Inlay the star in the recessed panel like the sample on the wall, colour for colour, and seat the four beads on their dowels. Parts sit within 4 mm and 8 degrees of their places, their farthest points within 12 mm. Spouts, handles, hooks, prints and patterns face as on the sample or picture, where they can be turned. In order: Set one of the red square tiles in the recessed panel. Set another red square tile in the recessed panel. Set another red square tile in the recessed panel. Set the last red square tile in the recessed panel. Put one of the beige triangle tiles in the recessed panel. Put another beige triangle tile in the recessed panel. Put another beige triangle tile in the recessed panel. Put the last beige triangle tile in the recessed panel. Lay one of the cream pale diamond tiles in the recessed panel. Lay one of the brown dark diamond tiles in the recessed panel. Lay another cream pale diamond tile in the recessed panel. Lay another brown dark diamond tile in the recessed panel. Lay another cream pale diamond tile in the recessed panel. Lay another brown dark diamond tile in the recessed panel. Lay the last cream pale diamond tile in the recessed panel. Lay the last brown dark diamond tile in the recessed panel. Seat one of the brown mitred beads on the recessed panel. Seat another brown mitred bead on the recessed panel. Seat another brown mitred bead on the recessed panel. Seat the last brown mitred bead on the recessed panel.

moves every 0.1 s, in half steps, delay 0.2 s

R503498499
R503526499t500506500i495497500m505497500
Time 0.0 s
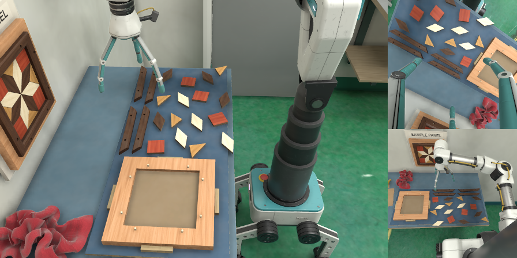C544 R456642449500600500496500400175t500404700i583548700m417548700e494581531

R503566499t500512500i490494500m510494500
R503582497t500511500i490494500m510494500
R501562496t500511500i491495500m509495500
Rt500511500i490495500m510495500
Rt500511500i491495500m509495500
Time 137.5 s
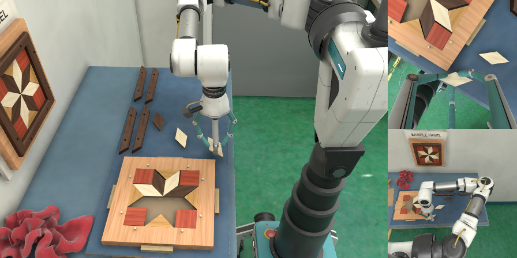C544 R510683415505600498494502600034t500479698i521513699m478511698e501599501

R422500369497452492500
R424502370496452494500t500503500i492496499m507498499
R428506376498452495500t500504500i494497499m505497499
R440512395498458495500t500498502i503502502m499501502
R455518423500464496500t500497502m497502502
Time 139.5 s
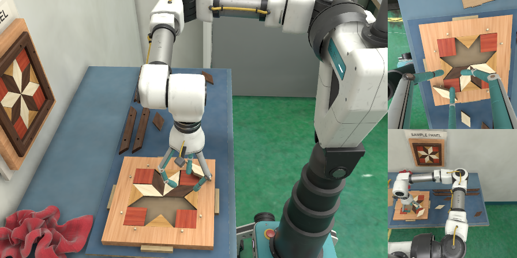C544 R493679388493600499422495562051t500468700i527516700m472516700e491595476

R541504561486454525500
R539508560487456523500
R534512550488460519500
R525516535490468515500
R516514519492480510500
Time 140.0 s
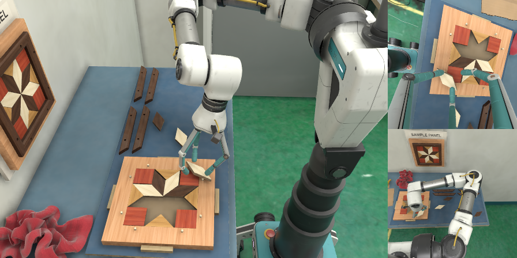C544 R500680401476596484407483533051t500468700i527516700m472516700e500595499

hold
R504502500499496502500
hold
hold
hold
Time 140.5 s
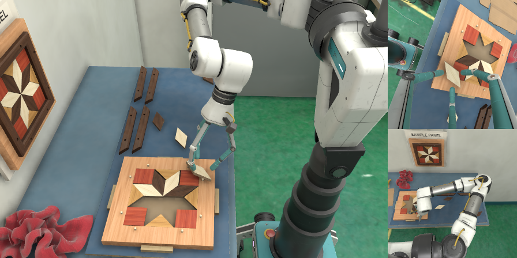C544 R503682404473594477405479523051t500468700i527516700m472516700e504596505

R496508499497502497500
R493518497496502494500
R491526496
R494524493497500497500
R497518492
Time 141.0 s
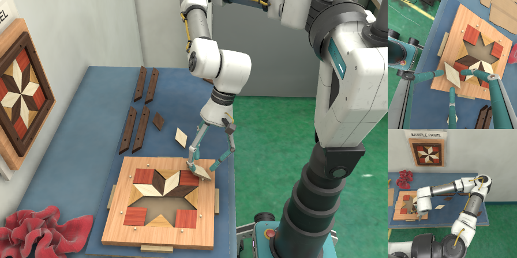C544 R502683404474594477405480524051t500468700i527516700m472516700e504597506

R498512493
hold
hold
hold
Rt500506500i495497500m505497500
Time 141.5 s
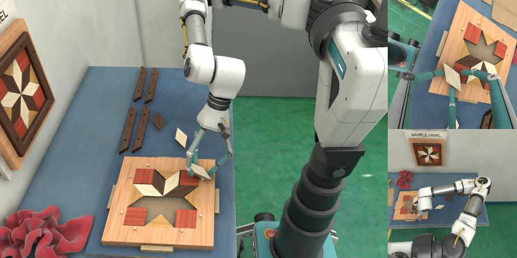C544 R501687403476594475405482524051t500468700i527516700m472516700e504600506

Rt500511500i491495500m510495500
R501500498t500505499i494497499m506497499
Rt500507498i490494497m510495497
Rt500505498i491495497m508496497
Rt500504499i493496498m506497498
Rt500503499
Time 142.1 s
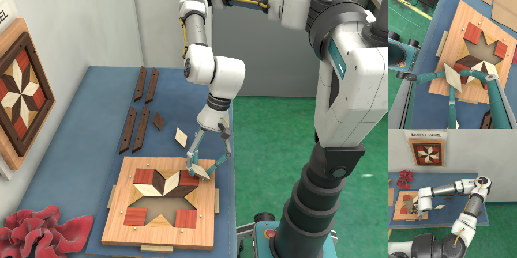C544 R501687403476594475405482524040t500474699i524513700m477513699e504600506

Rt500504499i492495498m507498498
Rt500505499i491495497m508497498
Rt500506499i490494497m509497498
R503496499
R503482497
R503466497500502500500i490495497e503474508
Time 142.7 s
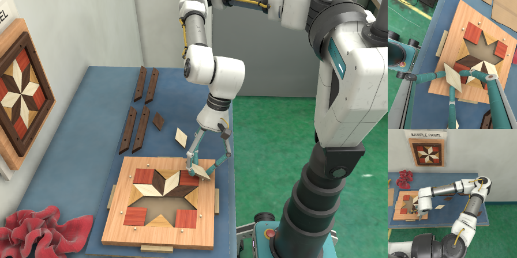C544 R501687403476594475405482524040t500475699i524513699m477513699e504600506

R502466494502510501500
R499476491503520499500
R499490487504532500500
R496496483505542498500
R495496479505548498500
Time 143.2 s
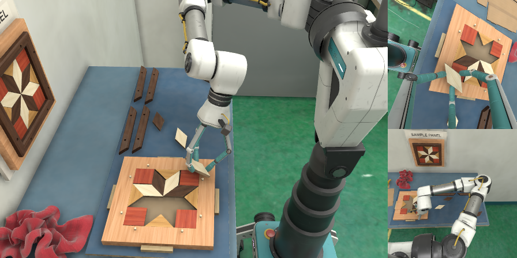C544 R501683403475594477406482530038t500476699i524513699m477512699e502597503

R493496478505550498500t500503499i489495497m510498498
R494498476503550497500
R493498478503552497500
R493498478503552497500i490496497m510499498
R493498478503552497500
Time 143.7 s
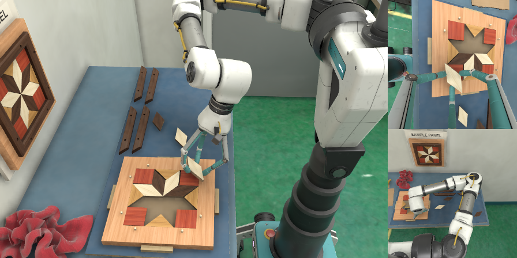C544 R499683400471595489420482558038t500476699i524513699m477512699e496599490

R492498477503550497500
R492498477503550497500i489496497
R491498479503550497500
R491498479502550494500
R491498479502550494500
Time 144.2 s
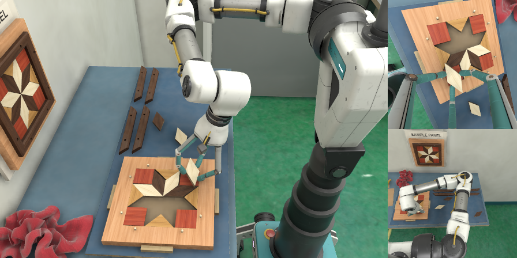C544 R497683397472596502445483582038t500476699i524513699m478513699e492601478

R492498477502550494500e491508462
R492498477501550496500
R491498479501552496500t500502499
R491498479500552496500
R490498481500550496500
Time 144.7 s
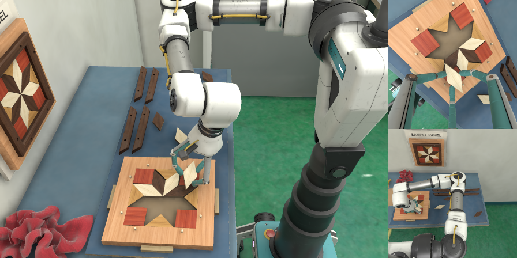C544 R495683393478597512476483596038t500476699i524513699m478513699e490603469

R490498481500550496500t500502500i488497497
R491498479500550496500
R491498479498550495500
R490498481498550495500e498498482
R490498481497550497500m510499497e497484486
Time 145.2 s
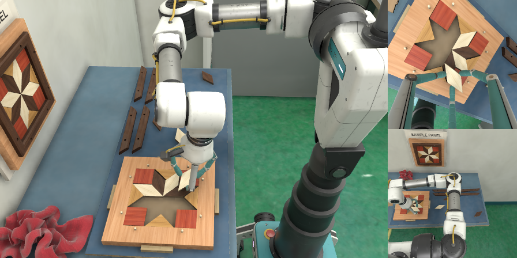C544 R494683390487598518511483598039t500476699i524514699m478513699e489607464

R489498483497550497500e498484484
R490498481497552497500
R489498483497552497500m510499498
R489498483497550497500
R489498483497550497500
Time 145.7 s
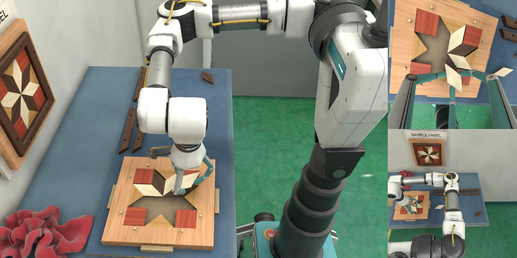C544 R492683387497598519544484589039t500476699i524514699m478513699e489605461

R489498483495550496500
R491498484495550496500
R491498484494550498500
R489498483496552499500
R489498483496552499500
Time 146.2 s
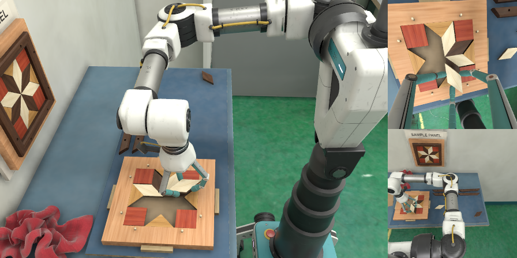C544 R490683384506599516571485569039t500476699i524514699m478513699e489608461

R491498484494552498500
R491500484494550498500
R493500484494550500500
R491504486496550500500t500501500
R492508486496550500500
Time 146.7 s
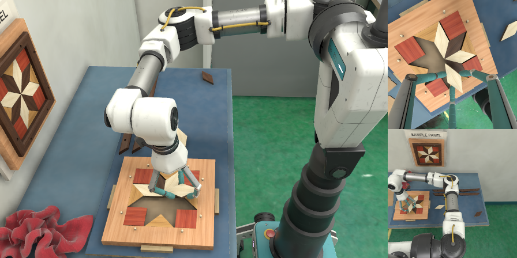C544 R488683380512599509591485540039t500476699i524514699m478513699e490611462

R494514489496544500500
R497516490496536500500
R498514493498524499500
R501506496498512499500
R501502496
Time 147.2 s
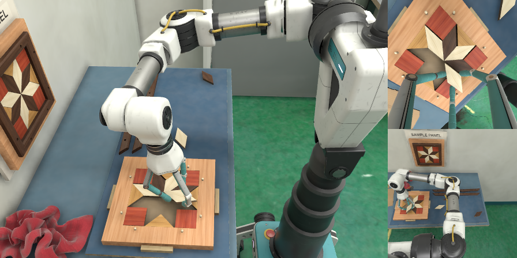C544 R487685378514599502598486512039t500476699i524514699m478513699e490614464

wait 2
R501498498
hold
R498502499
R496506499
R496514499502498501500
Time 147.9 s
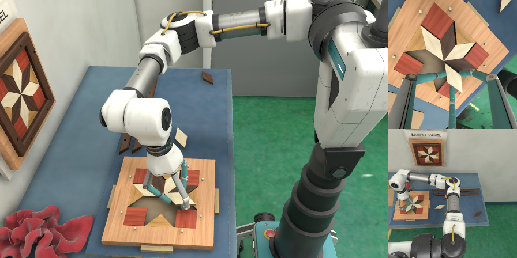C544 R487686377514599501599486507039t500476699i524514699m478513699e490615464

R499516497i491497498m507499499
R501512498t500501500i497499500m502500500
R503506499500500500500t500499500i501500500m499500500
Rt500498500i501501500m499501500
R503500499t500497500i501501500m499501500
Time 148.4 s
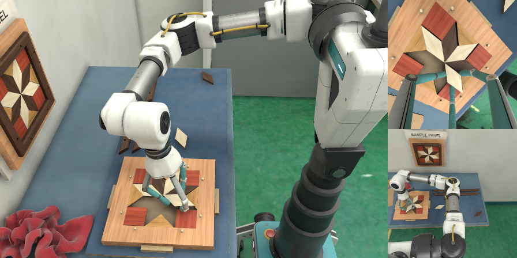C544 R486688377514599502599486508040t500476699i524514699m477513699e491616464

Rt500497500i502501500m498502500
Rt500497500i502501500
Rt500497500m498501500
R503498497
R514498497t500498500
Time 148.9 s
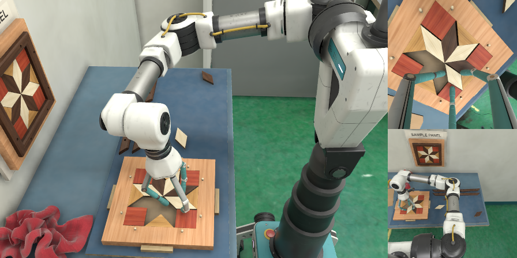C544 R486689377514599501599486508047t500471699i527516700m474515699e491616464

R523498496
R522498498m499501500
R515498499
hold
hold
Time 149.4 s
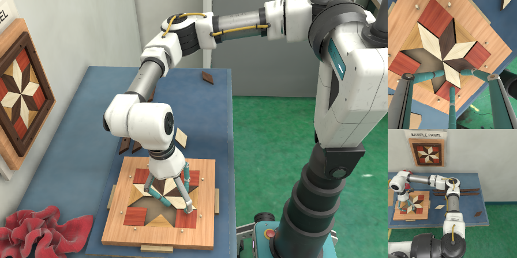C544 R488689377514599501599486508050t500469699i527516700m473515699e491616464

hold
R499498497
R497492497
R497476497
R498460499t500498500i501501500m499501500
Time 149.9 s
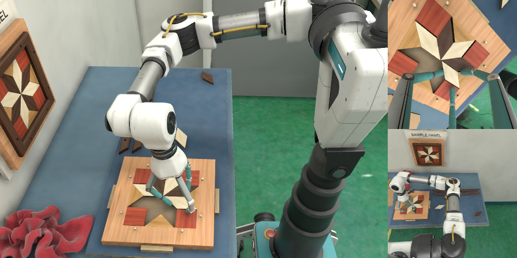C544 R489689377514599501599486508050t500469699i527516700m473516699e491616464

R497462514499490502500
R493472534499480502500
R484486569500468504500
R477492598500458506500
R472496622500452506500
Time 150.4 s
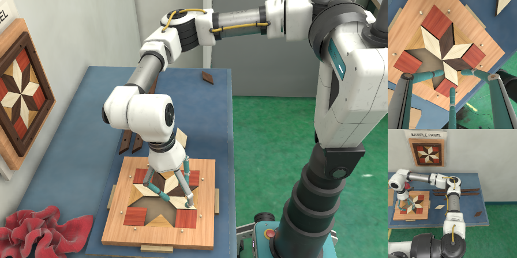C544 R487683380513599502598487514053t500467699i528516700m472517699e491613468

R471496632498450506500
R470496634498450506500
R469498636498450506500
R469498636498450506500
R469498636499450504500
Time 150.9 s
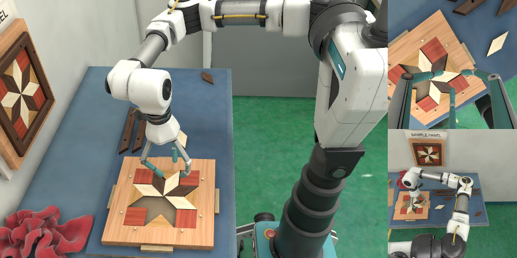C544 R482683402509600504590491542053t500467699i528516700m472517699e495610486

R467498635499450504500
R468498633499448504500
R468498633496448505500
R469500636496448505500
R469506636496450505500
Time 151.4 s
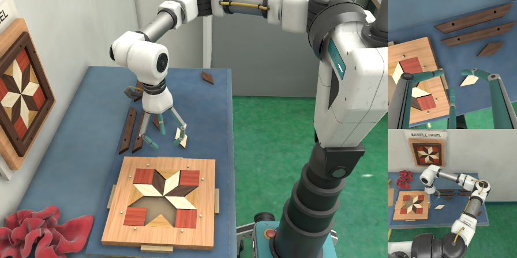C544 R475683430504600504571495570053t500467699i528516700m472517699e507608509

R471516630497450503500e576492574
R475528608497456503500
R482536579497464501500
R491530546497476501500
hold
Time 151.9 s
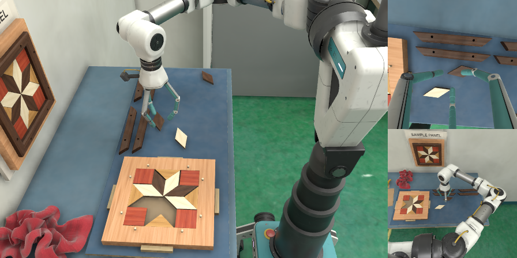C544 R467686458500600501540499592053t500467699i528516700m472517699e524606527

hold
hold
hold
R500512496502500501500
R498524495
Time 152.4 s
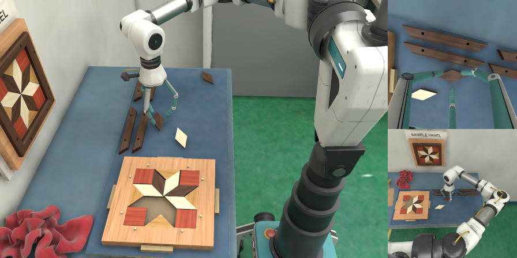C544 R466689462500600500533500594053t500467699i528516700m472517699e525607528

R498528495
R499522497
hold
hold
hold
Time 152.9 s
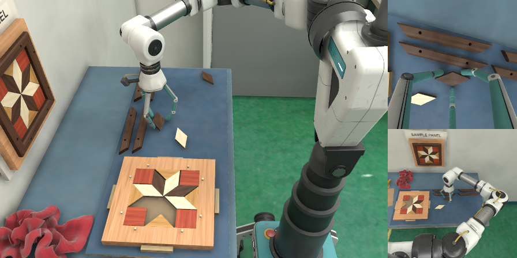C544 R466694462500600500533500594053t500467699i528516700m472517699e525609527

Rt500502500i498498500m502498500
Rt500507500i493496500m507496500
Rt500511500i491494500m510494500
Rt500502500i497498499m503498499
Rt500503498i493496497m507496497
Rt500505498i491496497m509495497
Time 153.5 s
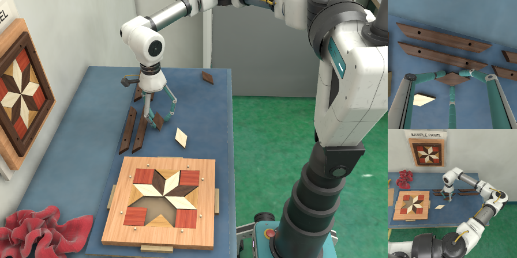C544 R466694462500600500533500594041t500473700i523513700m476514700e525609527

Ri492497498
hold
hold
R503480497m509495498
R502462494
R505448481
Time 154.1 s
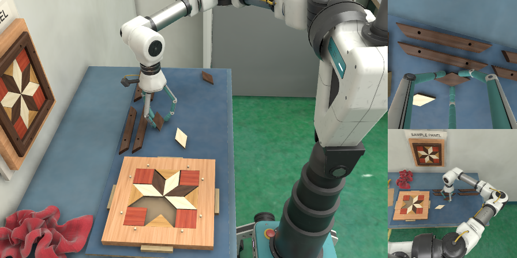C544 R466694462500600500533500594040t500473698i522512699m477514699e525609527

R507446460498498499500
R513452421497496497500
R516462391497494497500
R521474367496494494500
R523484357495494496500e431506428
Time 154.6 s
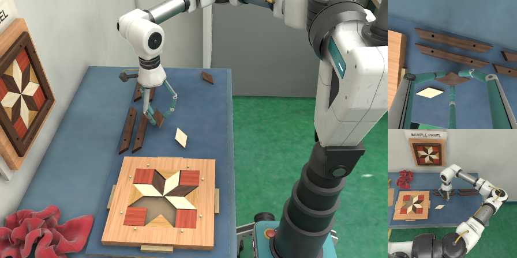C544 R467684453501600499531501595040t500473698i522512699m477514699e520606524

R524492353495494496500i493499498m508494497e431508422
R524496355495492496500e432508414
R524498353495492496500e435510408
R522498354495494496500
R523500352495494496500
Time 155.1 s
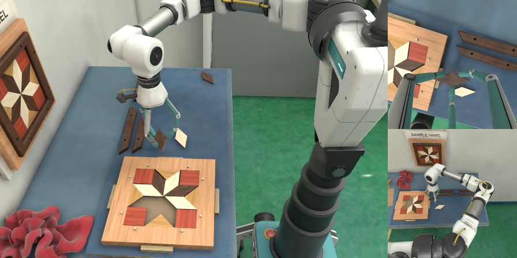C544 R471683427504600497527502596040t500473698i521513698m476513699e508607511

R524498353495494496500
R524500353495494496500
R524500353495494496500
R524502355495494496500
R522506360495494496500i494497499m510495498
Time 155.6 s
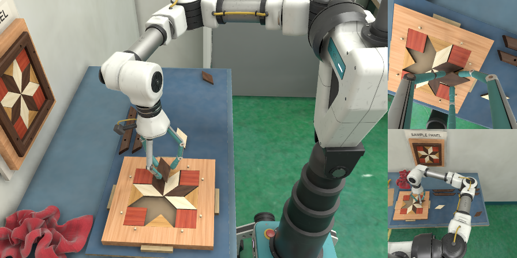C544 R476683394508600494523504597040t500473698i521513698m476513699e494610484

R519512385494494498500
R514516413494494498500
R509514450
R505508476
hold
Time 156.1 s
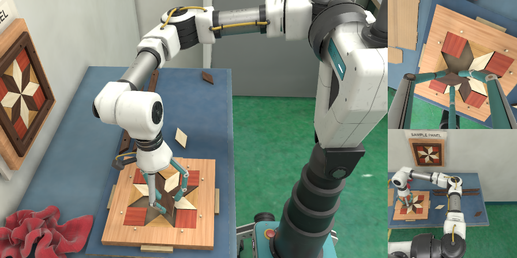C544 R480685373511599491519507598040t500473698i522512699m476513699e490613466

hold
hold
R500502500500498500500
R500508500
R500514500502496501500
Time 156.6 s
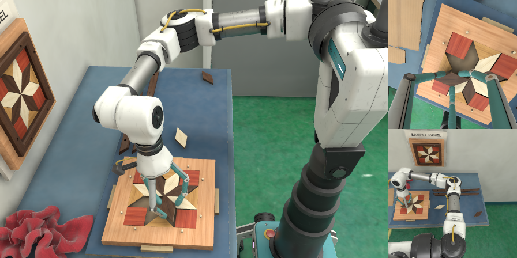C544 R480686372510599491519507598040t500473698i522512699m476513699e490614465

R500516500t500503499i495498499m507496498
R501512498t500501500i498499500m502499500
Rt500499500i501500500m499500500
Rt500499500i501501500m499501500
Rt500498500i502501500m499501500
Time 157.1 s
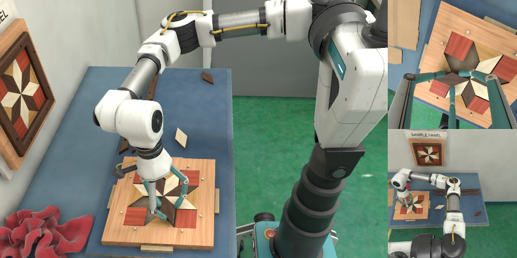C544 R479689372510599491517507598041t500473699i523513699m476514699e491615465

Rt500498500m499501500
R503498497i502501500
R510498491i503502500m499501500
R515498484t500499501m499501500
R515498484
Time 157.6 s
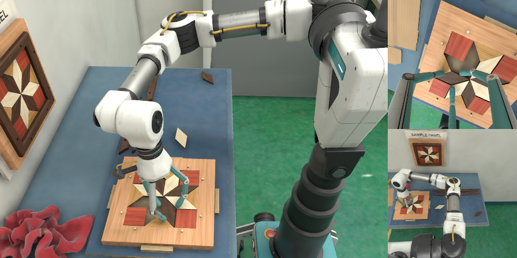C544 R480689372510599491517507598047t500470699i526514699m474515699e491615465

hold
hold
hold
R500496500
R499492502
R499476502
